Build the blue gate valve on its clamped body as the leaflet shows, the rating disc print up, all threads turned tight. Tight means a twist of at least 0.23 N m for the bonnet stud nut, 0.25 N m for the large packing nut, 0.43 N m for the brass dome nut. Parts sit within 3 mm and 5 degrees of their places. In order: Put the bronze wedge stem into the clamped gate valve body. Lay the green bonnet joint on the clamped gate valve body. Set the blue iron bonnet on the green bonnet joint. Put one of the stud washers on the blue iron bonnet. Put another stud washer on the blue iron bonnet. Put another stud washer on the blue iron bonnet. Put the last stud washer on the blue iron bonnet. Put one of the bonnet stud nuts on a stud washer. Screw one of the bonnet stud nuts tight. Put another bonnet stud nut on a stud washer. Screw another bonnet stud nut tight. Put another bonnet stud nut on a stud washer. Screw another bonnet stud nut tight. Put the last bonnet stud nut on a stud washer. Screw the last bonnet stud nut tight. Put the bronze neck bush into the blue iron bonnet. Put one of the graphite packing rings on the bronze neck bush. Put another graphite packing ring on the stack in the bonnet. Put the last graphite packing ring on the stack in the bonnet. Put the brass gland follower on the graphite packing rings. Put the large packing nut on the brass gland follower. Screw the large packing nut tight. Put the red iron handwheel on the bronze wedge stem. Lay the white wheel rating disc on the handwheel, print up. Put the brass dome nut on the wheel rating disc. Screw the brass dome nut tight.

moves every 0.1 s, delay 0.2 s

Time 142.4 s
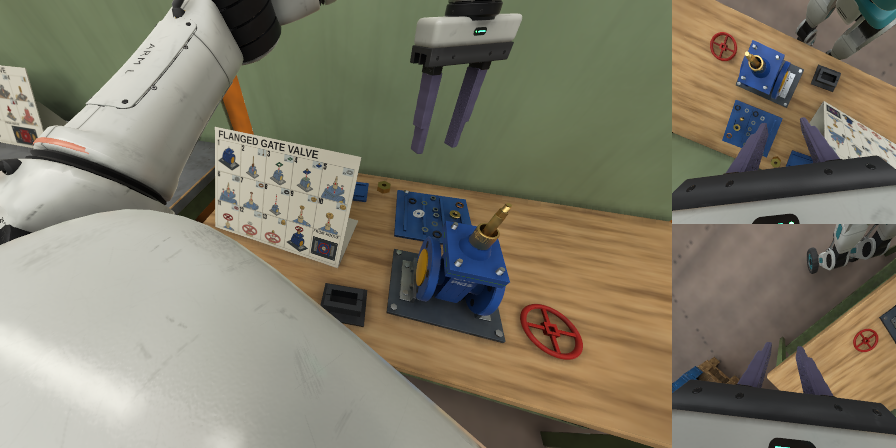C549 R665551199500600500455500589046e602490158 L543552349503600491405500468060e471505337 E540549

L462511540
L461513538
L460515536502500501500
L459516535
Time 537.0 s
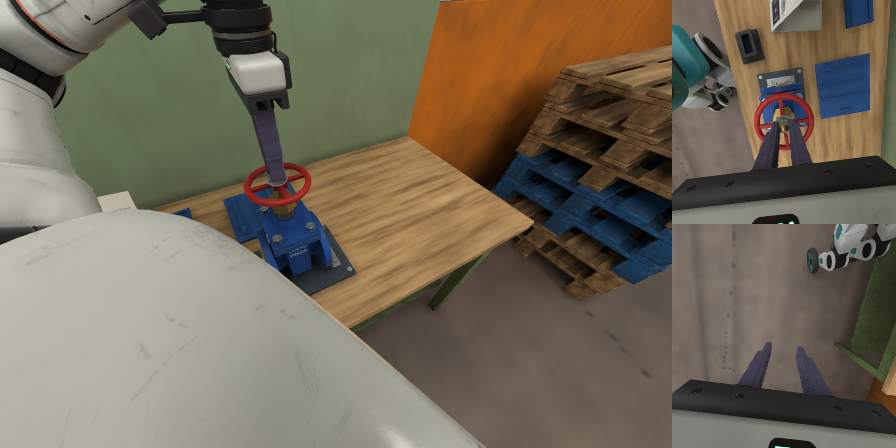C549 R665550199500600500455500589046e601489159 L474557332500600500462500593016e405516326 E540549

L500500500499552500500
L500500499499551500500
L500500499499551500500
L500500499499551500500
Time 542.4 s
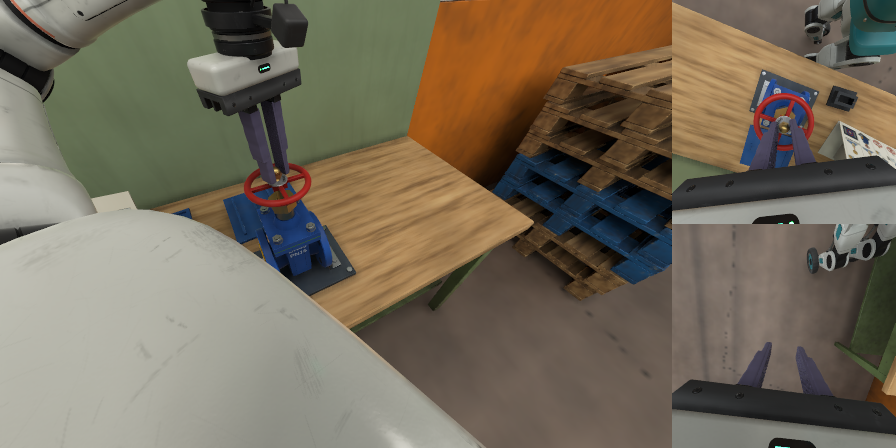C549 R665550199500600500455500589046e601489159 L474557332500600500446500416017e404513324 E540549

hold
L500500500500504500495
L500500500500523500500
L500500500500543500500
L500500500500552500500e499501500
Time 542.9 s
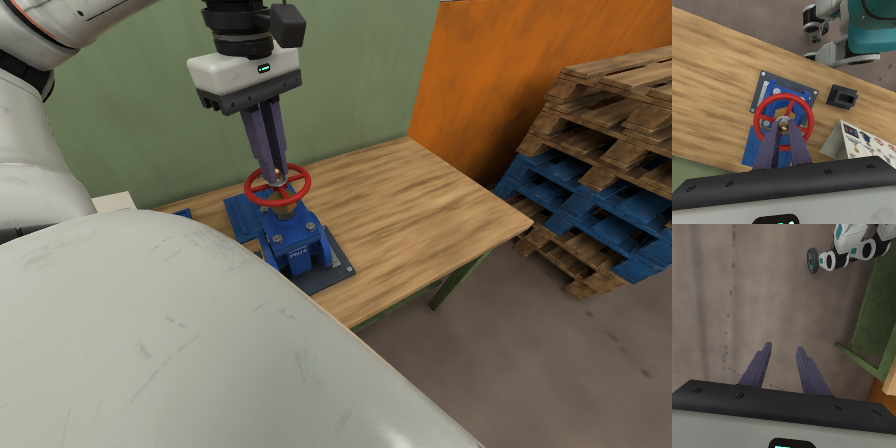C549 R665550199500600500455500589046e601489159 L474557332500600500440500420016e404513324 E540549

L500500500500553500500
L500500500500554500500
L500500500499554500500
L500500500499554500500e500500500
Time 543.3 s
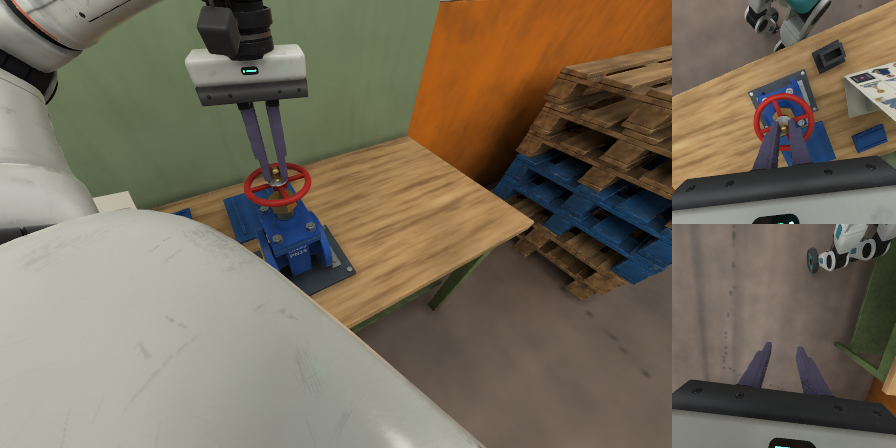C549 R665550199500600500455500589046e601489159 L474557332500600500401500484016e404514325 E540549

L500500500500554500500
L500500500500554500500
L500500500499554500500
L500500500499554500500
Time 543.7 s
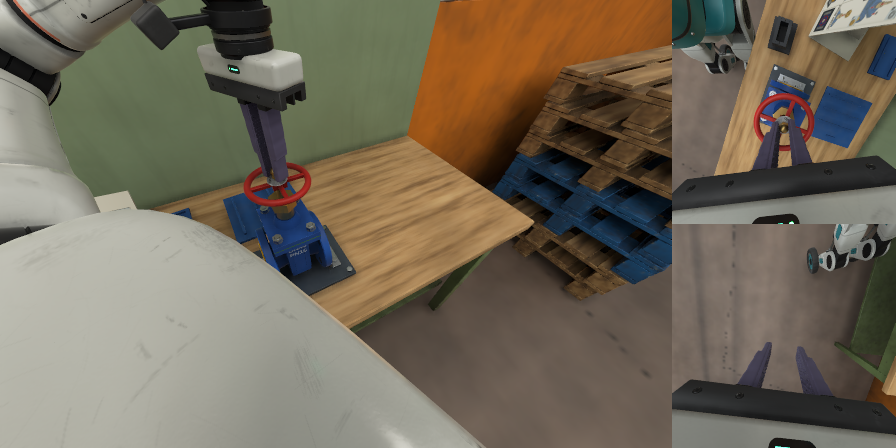C549 R665549199500600500455500589046e601489159 L474557332500600500421500561016e404515325 E540549

L500500500500554500500e499500500
L500500500499554500500
L500500500499553500500
L500500500499553500500
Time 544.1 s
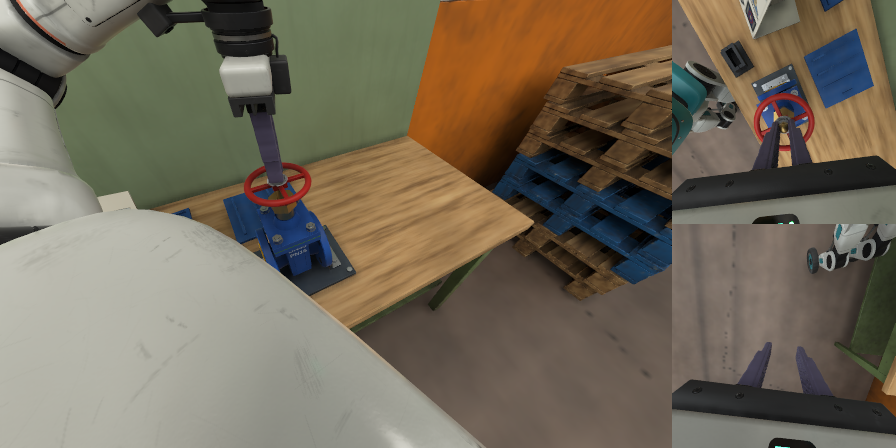C549 R665550199500600500455500589046e601489159 L474557332499600500490500599016e405516326 E540549

L500500500499554500500
L500500500499554499500e499500499
L500500500499554499500
L500500500500554500500
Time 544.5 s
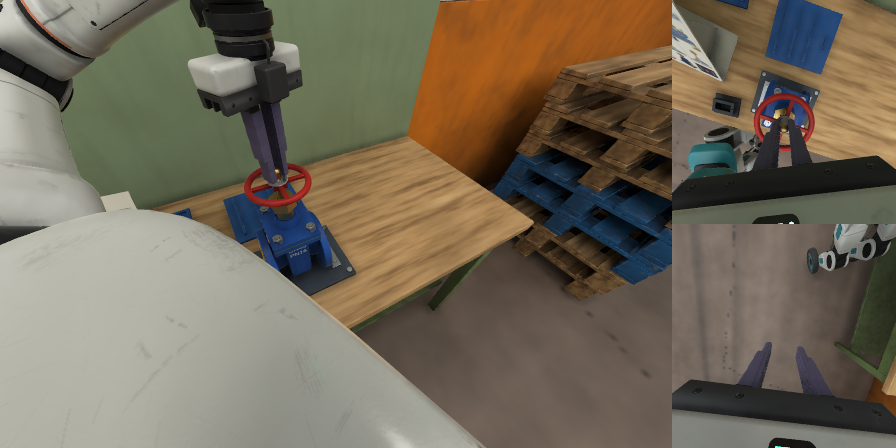C549 R665550199500600500455500589046e601489159 L474557332499600500565501576016e405517327 E540549

L500500500500554500500
L500500500500554500500
L500500500500554500500e500500500
L500500500499554500500
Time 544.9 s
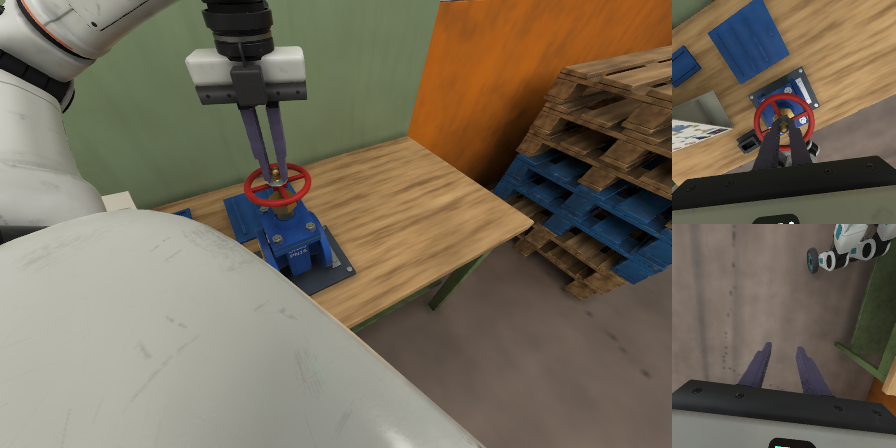C549 R665550199500600500455500589046e601489159 L474557332500600500600500506016e405517327 E540549

L500500500499554500500
L500500500500554500500
L500500500500550499510e499500499
L500500500499531500500
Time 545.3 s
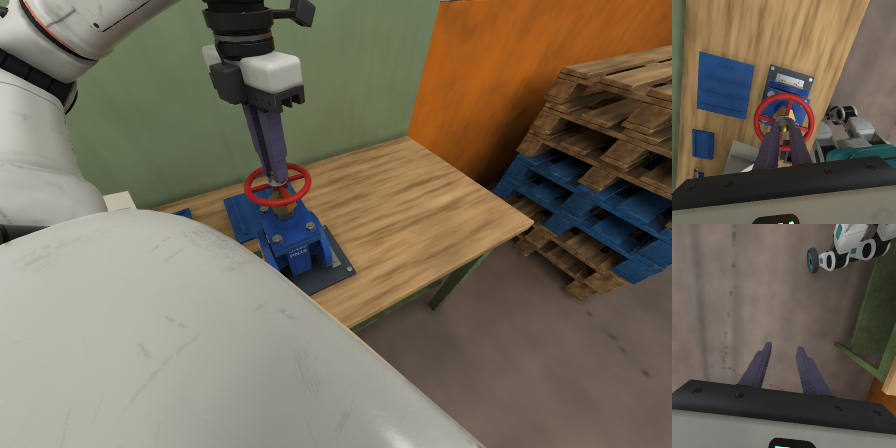C549 R665550199500600500455500589046e601489159 L474557332499600500573500431016e405518327 E540549

L500500500499511500500
hold
hold
hold
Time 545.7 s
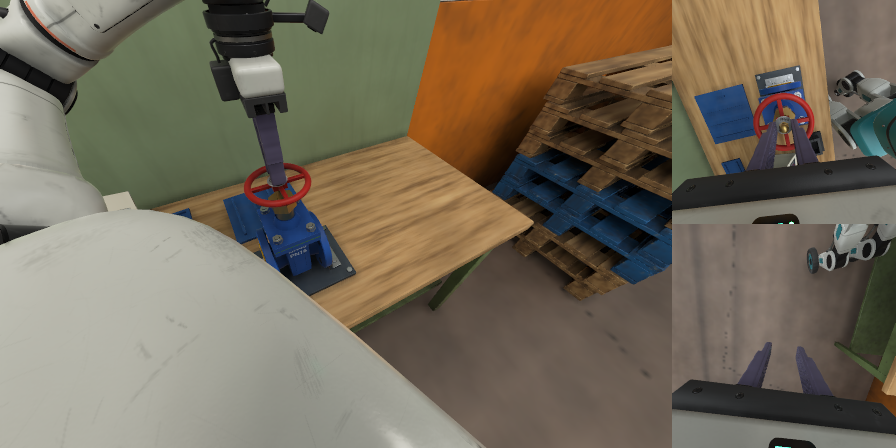C549 R665550199500600500455500589046e601489159 L474557332500600499542500409026e405518327 E540549

L500500500500478500500
L500500500501455500500
L500500500501447500500
L500500500500447500500
L500500500500446500500e499496498
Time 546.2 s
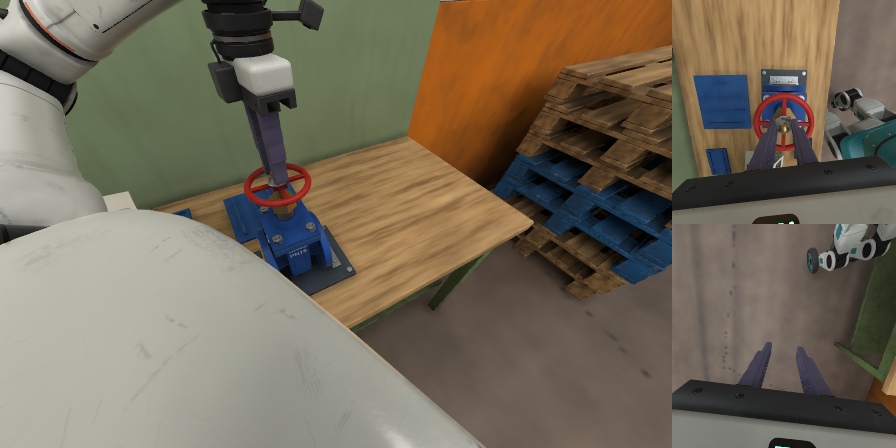C549 R665550199500600500455500589046e601489159 L474557332500600500569500428026e405518327 E540549

L500500500500446501500
L500500500500447501500
L500500500500447500500
L500500500500446500500
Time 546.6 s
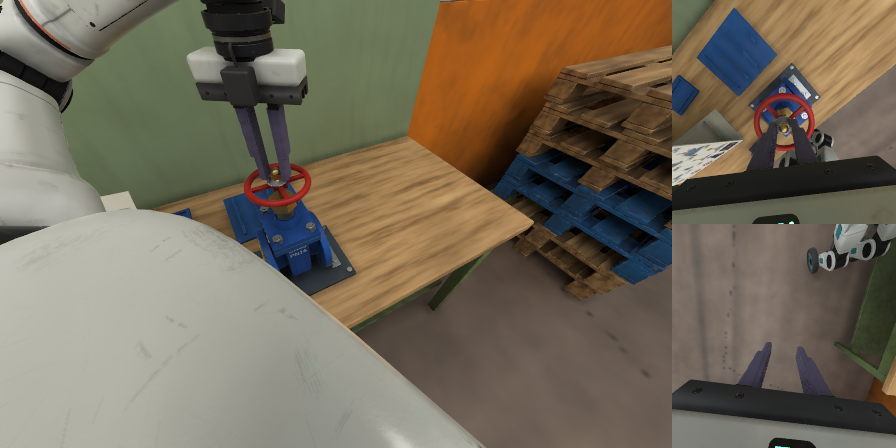C549 R665550199500600500455500589046e601489159 L474557332500600500600500500026e405517326 E540549

L500500500500446500500e499497498
L500500500500447500500
L500500500500447500500
L500500500500446501500
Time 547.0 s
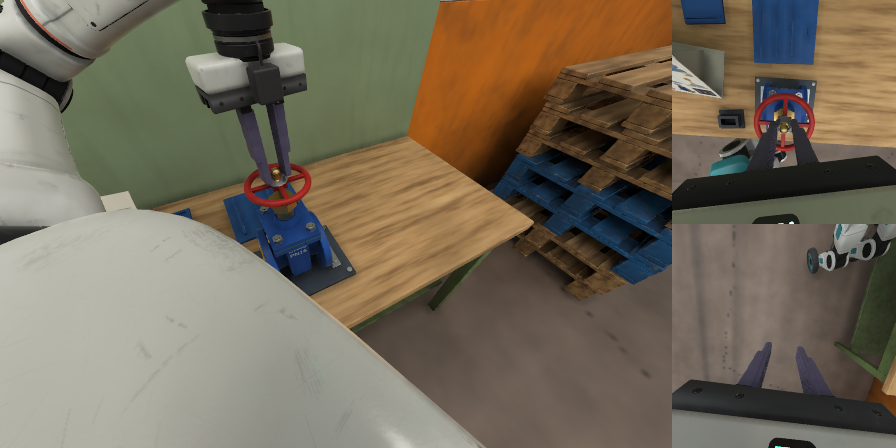C549 R665550199500600500455500589046e601489159 L474557332500600499576501564026e405517326 E540549

L500500500500446501500e500496499
L500500499500447500500
L500500499500447500500
L500500500500447500500
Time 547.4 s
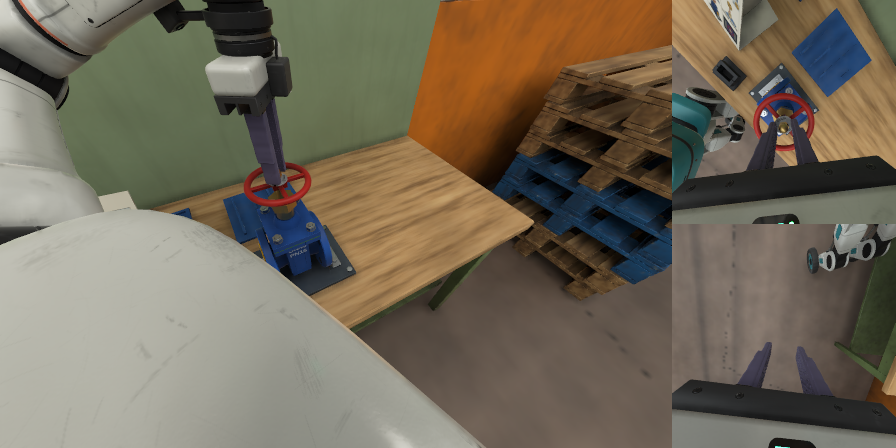C549 R665549199500600500455500589046e601489159 L474557332500600500496500600026e405516326 E540549

L500500501500446501500e500496499
L500500500500446501500
L500500500500447500500
L500500500500447500500
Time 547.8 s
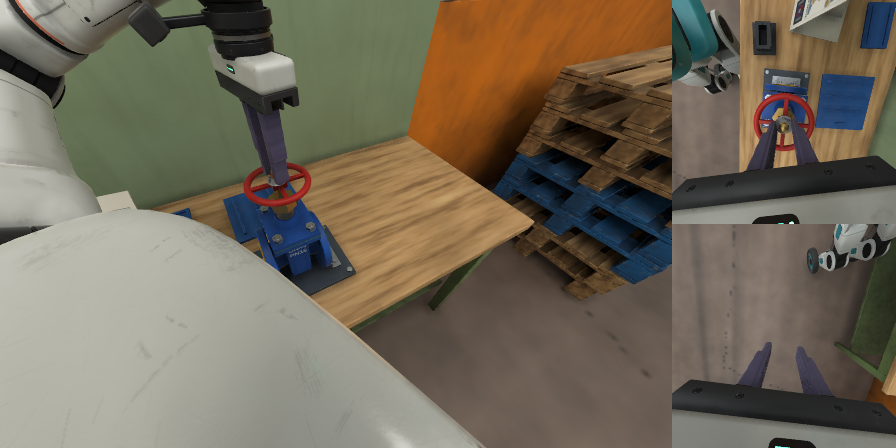C549 R665549199500600500455500589046e601489159 L474557332500600500425500567026e404515325 E540549

L500500500500446500500e499497498
L500500500500446500500
L500500500501447500500
L500500500500447500500
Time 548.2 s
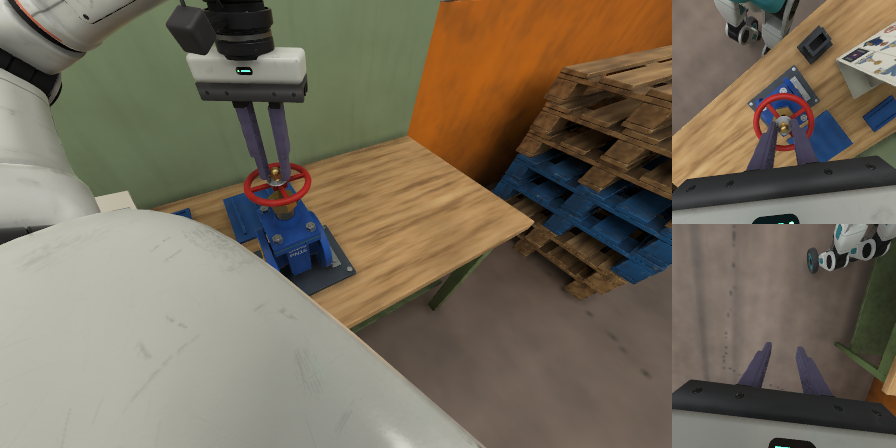C549 R665549199500600500455500589046e601489159 L474557332500600499400499492026e404514325 E540549

L500500500500450500500e499496498
L500500500500469500500
L500500500500489500500
L500500500
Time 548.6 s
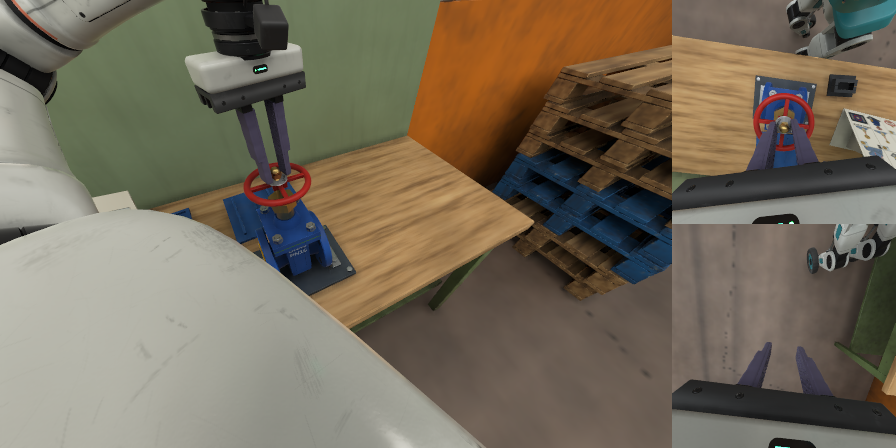C549 R665549199500600500455500589046e601489159 L474557332500600499435499424026e404514324 E540549

L500500500500500500486
hold
hold
hold
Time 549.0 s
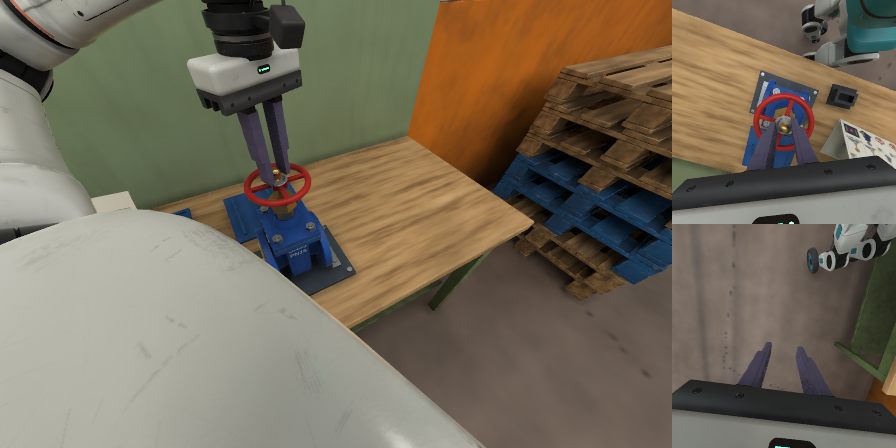C549 R665550199500600500455500589046e601489159 L474557332500600499443499418026e404513324 E540549

hold
hold
L500500500500504500495
L500500500500522500500
L500500500500542500500
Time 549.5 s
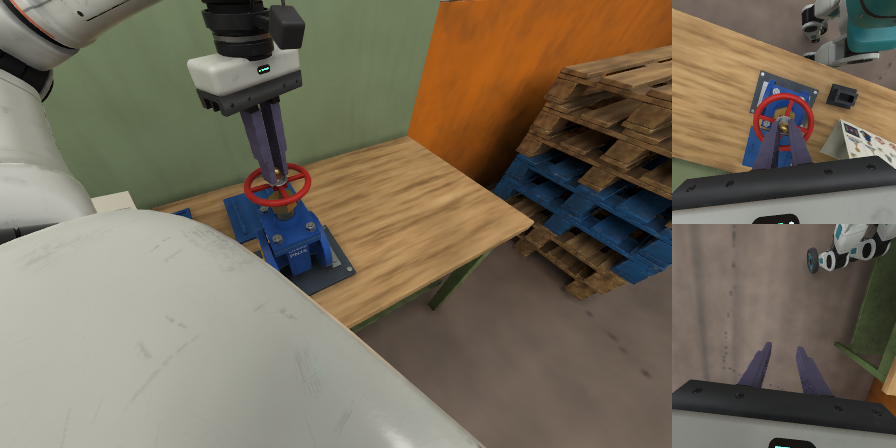C549 R665550199500600500455500589046e601489159 L474557332500600499443499418016e404513324 E540549

L500500500500552500500
L500500500500554500500
L500500500500553500500e500500500
L500500500499553500500
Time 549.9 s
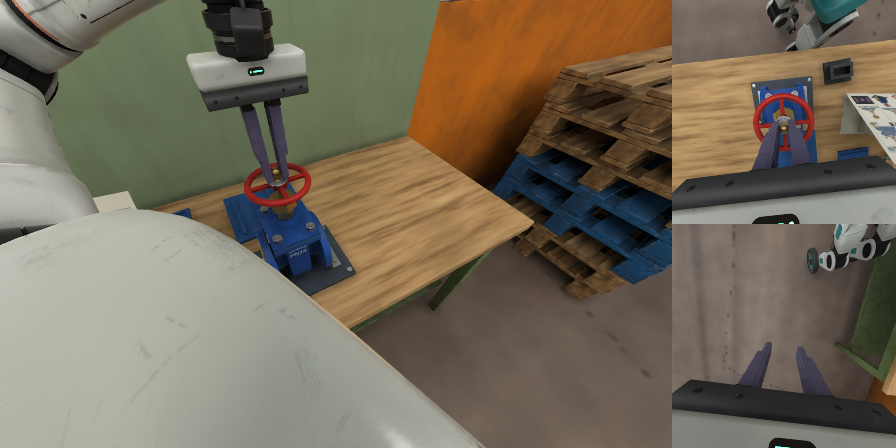C549 R665550199500600500455500589046e601489159 L474557332500600500409499458016e404514325 E540549

L500500500499554500500
L500500500500554499500
L500500500500553499500e498501499
L500500500500553500500
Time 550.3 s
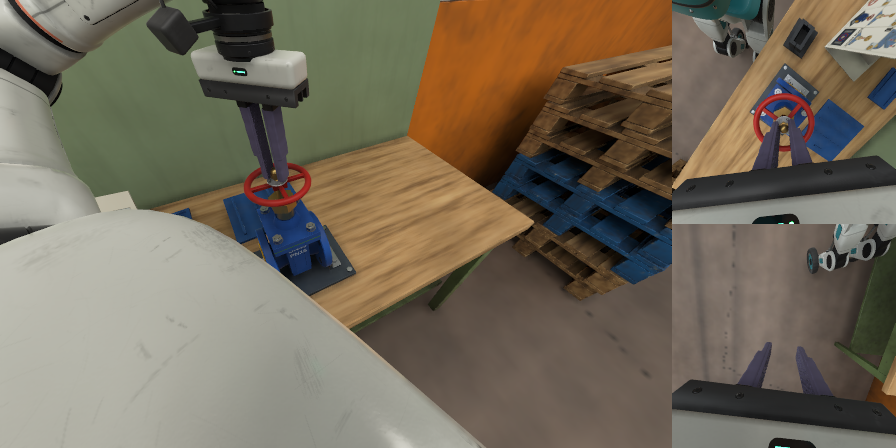C549 R665550199500600500455500589046e601489159 L474557332499600500407500537016e404515325 E540549

L500500500500553500500
L500500500499554500500
L500500500500554500500
L500500500500553500500e500500500
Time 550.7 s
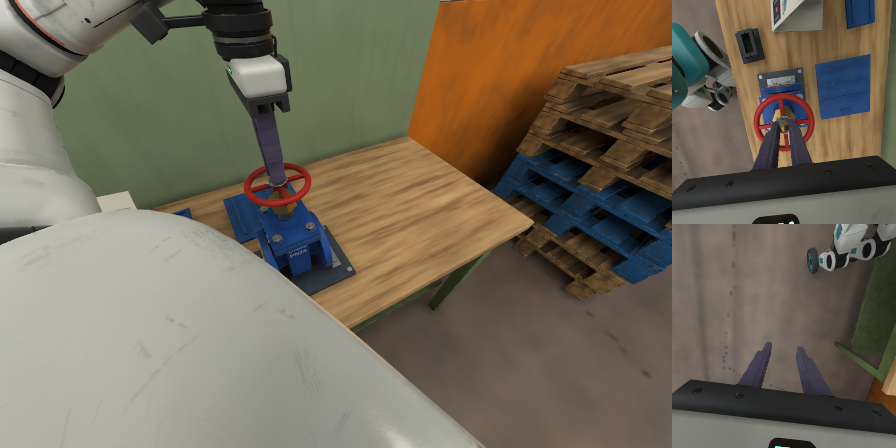C549 R665550199500600500455500589046e601489159 L474557332500600500462500592016e404516326 E540549

L500500500500553500500
L500500500500554500500
L500500500499554500500
L500500500499553500500e499500500
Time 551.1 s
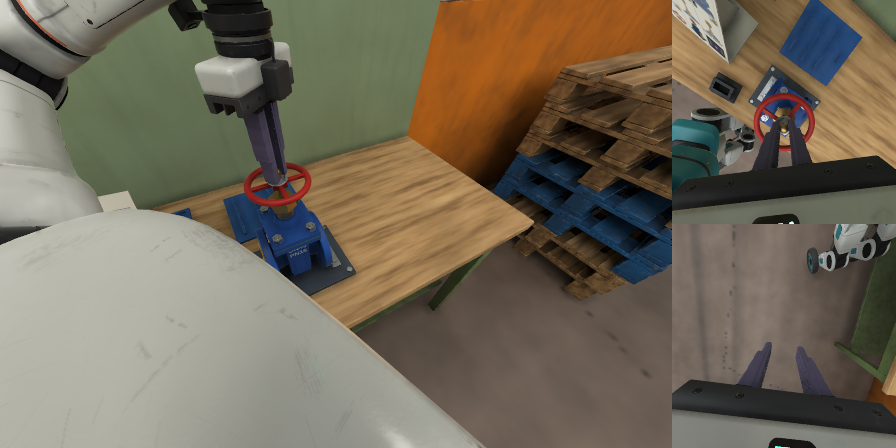C549 R665550199500600500455500589046e601489159 L474557332500600500540500592016e405516326 E540549

L500500500500553500500
L500500500500554500500
L500500500500554500500
L500500500500553499500
